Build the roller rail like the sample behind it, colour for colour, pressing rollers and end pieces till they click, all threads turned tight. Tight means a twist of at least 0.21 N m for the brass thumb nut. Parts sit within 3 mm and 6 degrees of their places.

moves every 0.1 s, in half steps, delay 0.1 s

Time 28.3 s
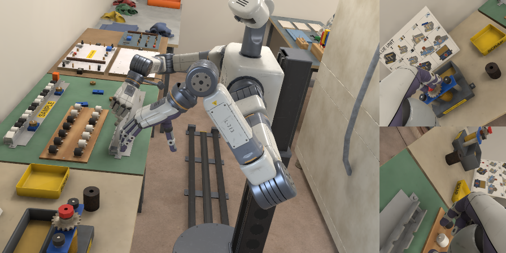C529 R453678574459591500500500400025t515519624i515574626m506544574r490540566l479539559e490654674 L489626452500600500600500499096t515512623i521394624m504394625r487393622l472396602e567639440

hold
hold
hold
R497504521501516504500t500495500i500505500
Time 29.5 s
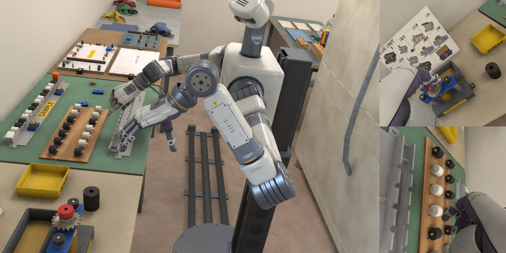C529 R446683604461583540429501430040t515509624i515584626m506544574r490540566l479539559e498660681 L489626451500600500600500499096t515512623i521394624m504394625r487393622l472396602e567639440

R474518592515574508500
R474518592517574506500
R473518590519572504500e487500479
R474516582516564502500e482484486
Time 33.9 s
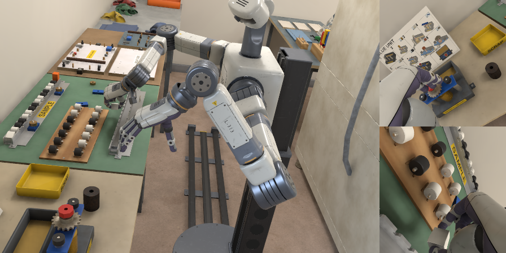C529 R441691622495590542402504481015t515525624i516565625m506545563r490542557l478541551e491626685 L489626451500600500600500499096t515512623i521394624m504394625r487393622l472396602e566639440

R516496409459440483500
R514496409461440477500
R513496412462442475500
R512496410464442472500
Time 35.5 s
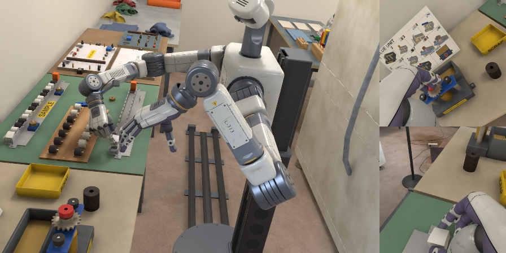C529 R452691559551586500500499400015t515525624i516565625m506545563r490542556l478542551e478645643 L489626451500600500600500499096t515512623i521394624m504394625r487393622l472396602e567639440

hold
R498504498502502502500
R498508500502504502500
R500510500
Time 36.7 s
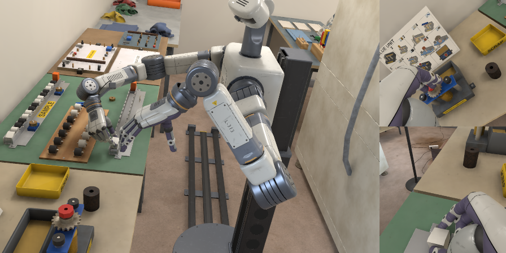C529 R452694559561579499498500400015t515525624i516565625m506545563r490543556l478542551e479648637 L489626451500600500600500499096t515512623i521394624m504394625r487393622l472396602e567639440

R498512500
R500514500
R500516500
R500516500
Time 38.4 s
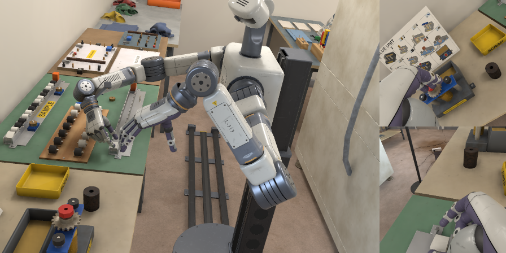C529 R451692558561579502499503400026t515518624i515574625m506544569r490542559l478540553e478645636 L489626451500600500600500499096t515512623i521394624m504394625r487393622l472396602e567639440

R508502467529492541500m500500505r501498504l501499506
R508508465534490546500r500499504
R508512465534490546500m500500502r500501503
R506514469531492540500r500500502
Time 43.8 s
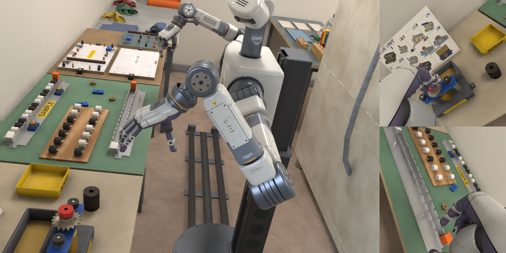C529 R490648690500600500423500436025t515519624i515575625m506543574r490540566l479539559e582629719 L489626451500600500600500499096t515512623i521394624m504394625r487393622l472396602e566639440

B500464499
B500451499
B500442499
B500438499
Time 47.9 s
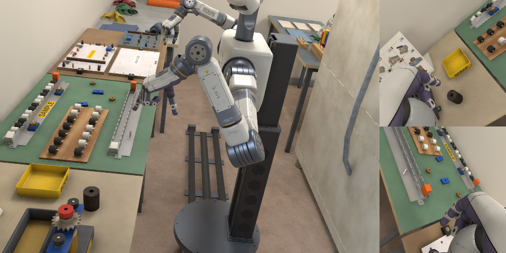C529 R491648739500600500423500437025t515519624i515575625m506543574r490540566l479539559e583629767 L489626500500600500600500499070t515512623i515396624m506457578r490460570l478461564e558645489

L487510512t500488501i500512501
L473524524t500489501l500500499
L455542540t500487501i500511500
L440554550t500489500i500510500
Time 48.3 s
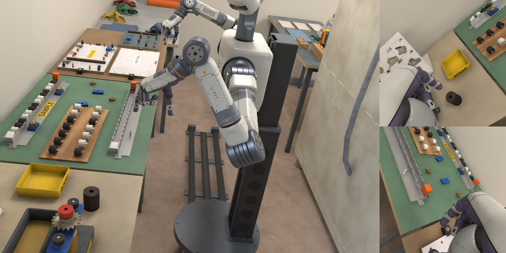C529 R491648739500600500423500437025t515519624i515575625m506543574r490540566l479539559e583629767 L485629503500600500600500499054t515501624i515408626m506456575r490460567l479461560e558645489

L433562559t500488500i500511500
L431562559t500489500i500509500
L431562559t500492500i500508500m500500499r500499499l500500499
L431562561t499500500i500502500r500499500l501500500
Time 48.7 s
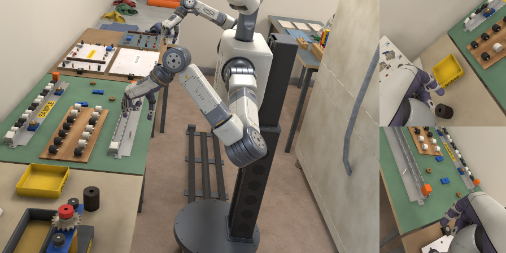C529 R491648739500600500423500437025t515519624i515575625m506543574r490540566l479539559e583629767 L472642515501600500600499499035t515488625i515420626m506456575r490460566l479461560e557640488

L429562562t500495499i500507499r500500499
L431560559t500499500i500499500r499500500
L431560559
L431560559500498502500t500501500e437350526
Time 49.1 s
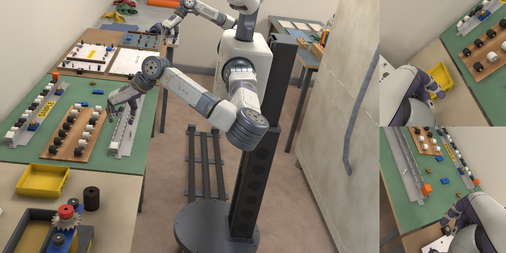C529 R491648739500600500423500437025t515519624i515575625m506543574r490540566l479539559e583629767 L458654527501600500600499499030t515485624i515424625m506456574r490460566l479461560e552615488

L429562560
L429562562
L429562562
L429562562
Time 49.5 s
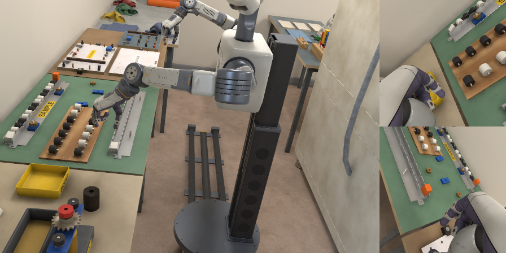C529 R491648739500600500423500437025t515519624i515575625m506543574r490540566l479539559e583629767 L444667540501600499600499500032t515486624i515421626m506456574r490460566l479461560e533594498

L429560562
L429560562
L429562562
L433564557
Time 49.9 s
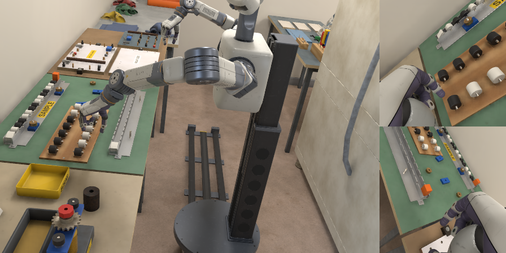C529 R491648739500600500423500437025t515519624i515575625m506543574r490540566l479539559e583629767 L430680552501600500600499499032t515486624i515421626m506456574r490460566l479461560e511593510

L451560543
L475552521
L491532507
hold
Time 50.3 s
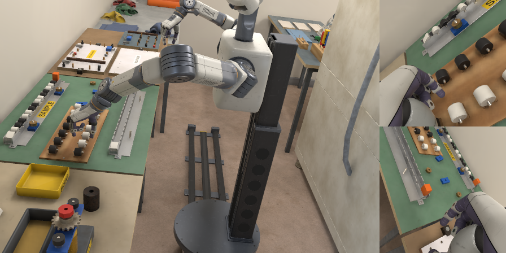C529 R491648739500600500423500437025t515519624i515575625m506543574r490540566l479539559e583629767 L422692560501600500600499499032t515486624i515421626m506456574r490460566l479461560e501598517

L500500500
hold
Lt500496500i500504500
L500510498t500494500i500506500
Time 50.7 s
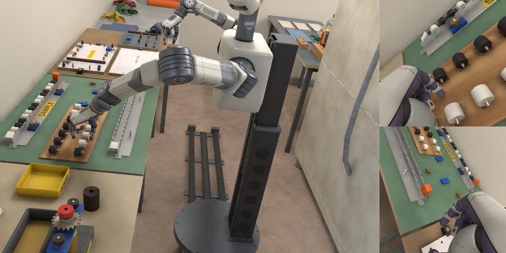C529 R491648739500600500423500437025t515519624i515575625m506543574r490540566l479539559e583629767 L422692560500600500600500500032t515486624i515421626m506456574r490460566l479461560e501598517

L500522498
L500522498t500496500i500506499
L500512500t500496500i500506500m500500501
L500504500i500506500
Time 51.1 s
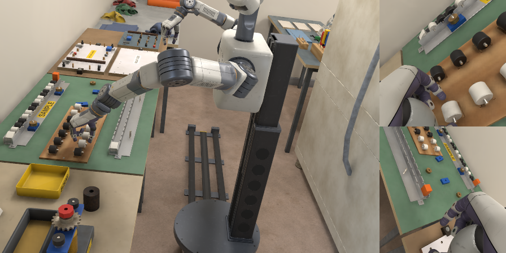C529 R491648739500600500423500437025t515519624i515575625m506543574r490540566l479539559e583629767 L422696559500600500600500500022t515480624i516428625m506456574r490460566l479461560e500600517

Lt500496500
Lt500496500i500506500
Lt500496500i500506500
Lt500496500i500506500
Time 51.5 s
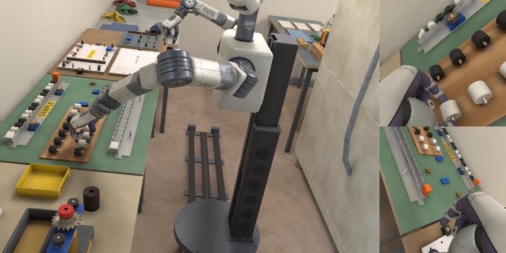C529 R491648739500600500423500437025t515519624i515575625m506543574r490540566l479539559e583629767 L422696559500600500600500500015t515476624i516434626m506457575r490460566l479461560e500600517

Lt500496500i500506500
Lt500499500i500503499
Lt500494498i501508497m500500499r500500499l500500499
Lt501488497i502512496m500500497r501500497l500500497
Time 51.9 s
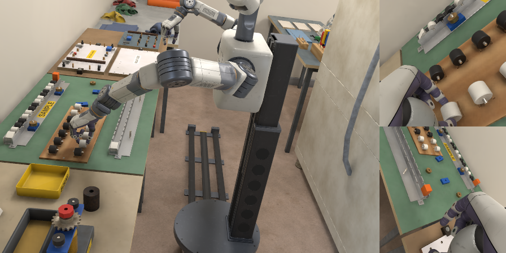C529 R491648739500600500423500437025t515519624i515575625m506543574r490540566l479539559e583629767 L422696559500600500600500500012t515474625i516438626m506456575r490460566l479461560e500600517

Lt501484496i502514495l501500497
L500492500m500500497r500500497
L502474502i502514495m500500497r500500497l501499497
L515460506m500500497
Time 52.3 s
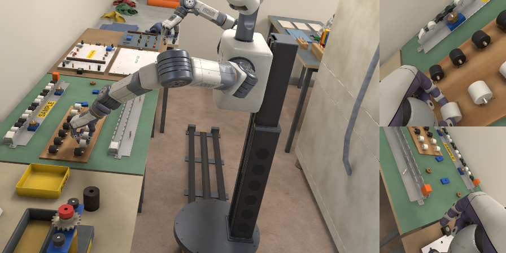C529 R491648739500600500423500437025t515519624i515575625m506543574r490540566l479539559e583629767 L422695559500600500600500500010t515473624i515439625m506456571r490460563l479461557e501599517

L544458516m500500497r500500497
L572468527m500500497r500500497l500500498
L587484533
L591496533m500500497r500499497l500500498
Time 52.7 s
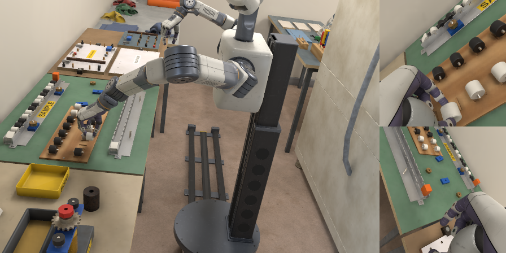C529 R491648739500600500423500437025t515519624i515575625m506543574r490540566l479539559e583629767 L432687563500600500600500500010t515473624i515439625m506456568r490460559l479460554e508595512

L589500533
L579506530m500500497l500499499
L553516521
L528520511m500499498r499499499l500499499
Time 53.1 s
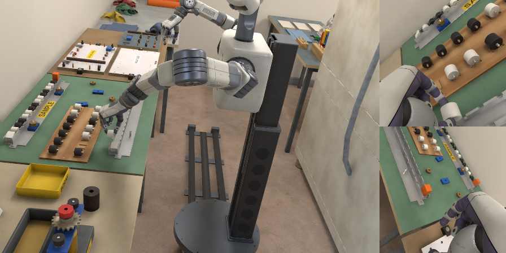C529 R491648739500600500423500437025t515519624i515575625m506543574r490540566l479539559e583629767 L449688569499600500600501500010t515473624i515439625m506456565r491459557l479460552e511596509

L508514503
hold
L500500500m500500499r500498499l500499499
hold
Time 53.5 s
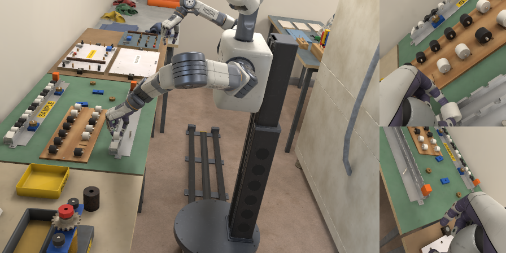C529 R491648739500600500423500437025t515519624i515575625m506543574r490540566l479539559e583629767 L451690570500600500600500500011t515473624i515439625m506455563r490458556l478459551e511597508

L500502500
L498510500
L496518501
L498522500
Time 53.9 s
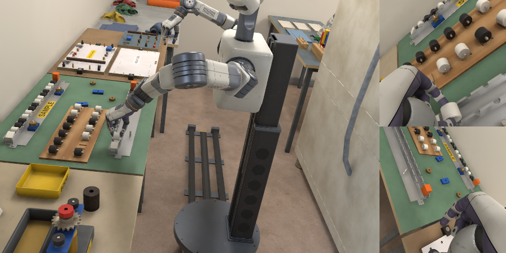C529 R491648739500600500423500437025t515519624i515575625m506543574r490540566l479539559e583629767 L451691570500600500600500500011t515473624i515439625m506455563r490457556l478458550e510598509

L500522500
L500518500
L500514500
hold
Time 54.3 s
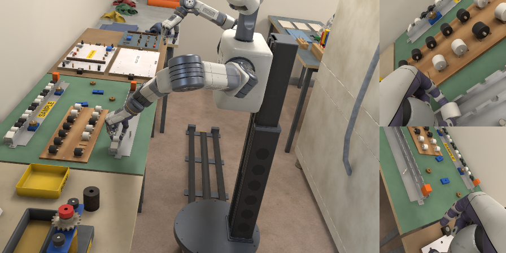C529 R491648739500600500423500437025t515519624i515575625m506543574r490540566l479539559e583629767 L451696570500600500600500500011t515473624i515439625m506455563r490457556l478458550e508601509

hold
L500500500t501487497i502512497e497488506
L500496500t501495499i501505499e497480510
L498486500t500501500i500499500e500468514
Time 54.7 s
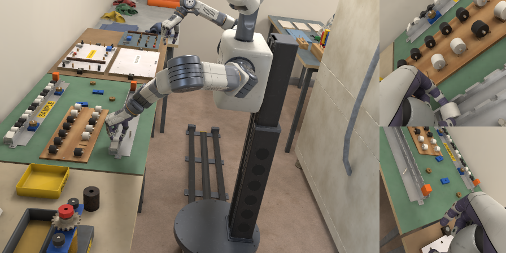C529 R491648739500600500423500437025t515519624i515575625m506543574r490540566l479539559e583629767 L451696570500600500600500500011t515473624i516439626m506455563r490457556l478458550e508599510

L494476501t500503500i500498499e504468512
L486476500t500505500i500496500e503474508
L480484499t500507500i499490500m500501504r500502504l500501503e497486508
L476494499t500504500i499491500e493492509
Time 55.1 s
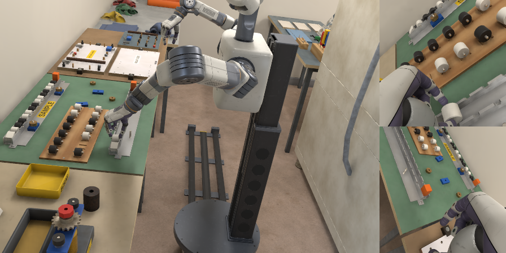C529 R491648739500600500423500437025t515519624i515575625m506543574r490540566l479539559e583629767 L449692570500600500600500500016t515477624i516436625m506455563r490457556l478458550e508594512

L478502499t500500499i499495500m500501509r500502507l501502506e491498509
L488510500t500498500i500499500m500501507r500500504l500501503
L498514500t500498500m500500506r500500504
L502518500r500500502l501501503
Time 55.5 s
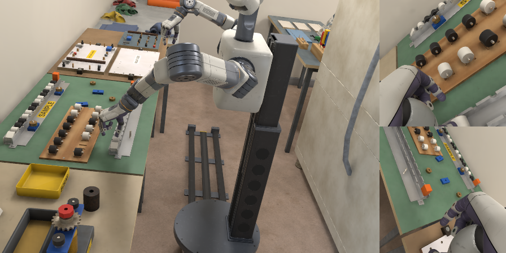C529 R491648739500600500423500437025t515519624i515575625m506543574r490540566l479539559e583629767 L446693570500600500600500500021t515479624i515428626m507457572r490459562l478460556e506594514

L500524500m500500502r500500502
L500534498r500500502
L499542496m500500501l500500502
L501542492t502499501r500501501
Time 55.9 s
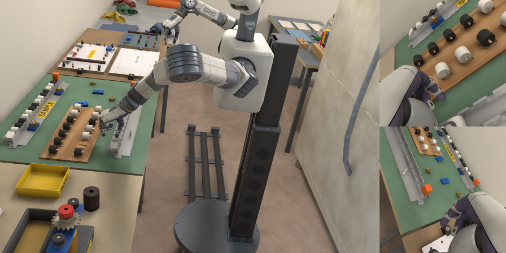C529 R492648739500600500423500437025t515519624i515575625m506543574r490540566l479539559e583629767 L446693571500600500600500499020t513479623i515428626m507457574r490459565l479461559e505595515

L501542490500500500500r500501501
Lt504499502
Lt505499502
hold
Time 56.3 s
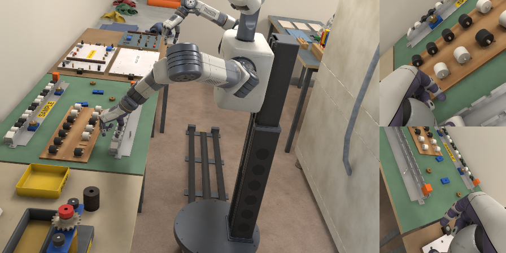C529 R492648739500600500423500437025t515519624i515575625m506543574r490540566l479539559e583629767 L446693571501600500600499499020t512478623i515428626m507457574r490460566l479461560e505595515

Lt506499502e499546480
Le504562469
L501542490t507498502e507574463
Le506568469
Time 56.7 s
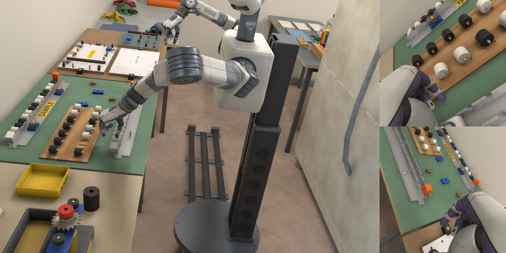C529 R492648739500600500423500437025t515519624i515575625m506543574r490540566l479539559e583629767 L446693571501600500600499499020t513478624i515428626m507457574r490460566l479461560e506600511

Lt507498501
Lt507498501
Lt508498501
hold
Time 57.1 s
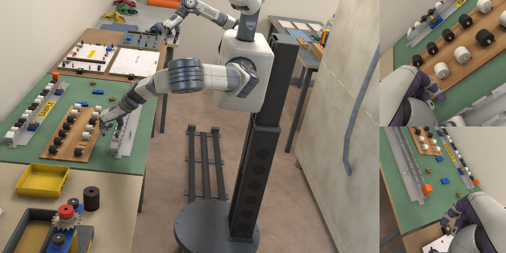C529 R492648739500600500423500437025t515519624i515575625m506543574r490540566l479539559e583629767 L446693571501600500600499499020t513478625i515428626m507457574r490460566l479461560e507603509

hold
L501520490t509506501i500493500e502504498
L496500484t509508500i500492500e506478503
L472486467t507511500e509460509
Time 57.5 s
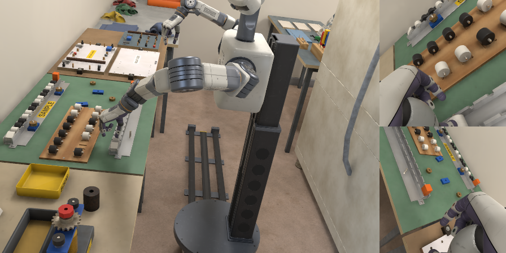C529 R491648739500600500423500437025t515519624i515575625m506543574r490540566l479539559e583629767 L445693570502600500600498499024t519480625i515423626m507457574r490460566l479461560e508600510

L451474448t504510500e513458506
L436476430t496503500
L429488422t493499499
L425500421
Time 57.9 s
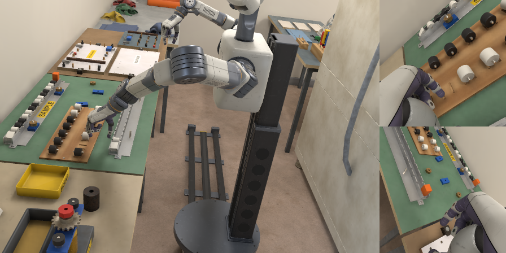C529 R491648739500600500423500437025t515519624i515575625m506543574r490540566l479539559e583629767 L434689557500600500600500499034t519487625i515421626m507457574r490460566l479461560e509594511

L428504427
L449512446
L470516468
L488514485
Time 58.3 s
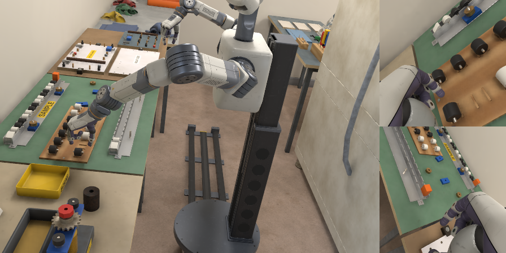C529 R491648739500600500423500437025t515519624i515575625m506543574r490540566l479539559e583629767 L422691546500600500600500499032t515486624i515421626m507457574r490460566l479461560e506595513

L495506495
hold
hold
L500512502t500495500i500505500
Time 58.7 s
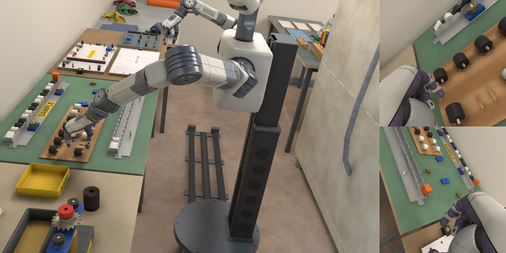C529 R491648739500600500423500437025t515519624i515575625m506543574r490540566l479539559e583629767 L422692545500600500600500499032t515486624i515421626m507457574r490460566l479461560e506596513

L500524500
L500524500i500505500
L500514500t500496500i500506500
Lt500496500i500506500
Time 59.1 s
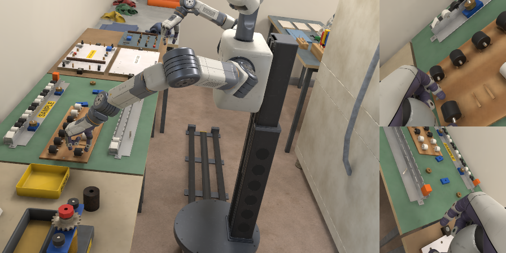C529 R491648739500600500423500437025t515519624i515575625m506543574r490540566l479539559e583629767 L422696545500600500600500499024t515481624i515426626m507457574r490460566l479461560e505598513

Li500506500
Lt500496500i500506500
Lt499496500i500506500
Li500506500
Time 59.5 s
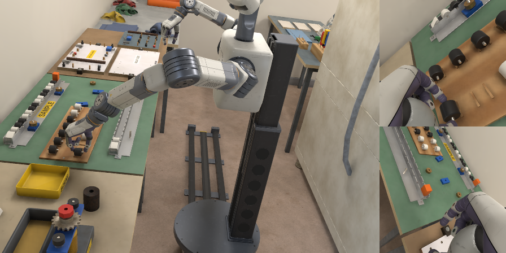C529 R491648739500600500423500437025t515519624i515575625m506543574r490540566l479539559e583629767 L422696545500600500600500499016t515476624i515434626m507457574r490460566l479461560e505598513

Lt499496500i500506500
Lt500496500i501506500
Lt500495500i501507500
Lt501496499i501506498l500500499
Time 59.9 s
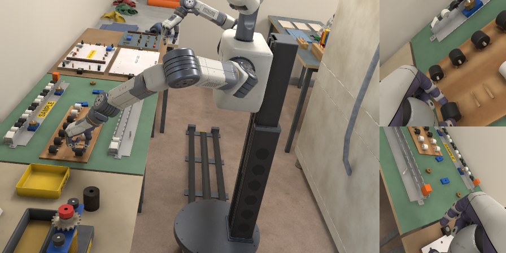C529 R491648739500600500423500437025t515519624i515575625m506543574r490540566l479539559e583629767 L422696545500600500600500499011t515474625i516438627m507457574r490460566l479461560e505598513

Lt501490497i501511496m500500497r500500497l500500498
Lt502485496i503515494l501500497
L500500498i502514495m500500497r500500497
L500498500t501484496i502515495m500500497r500500497l501499497
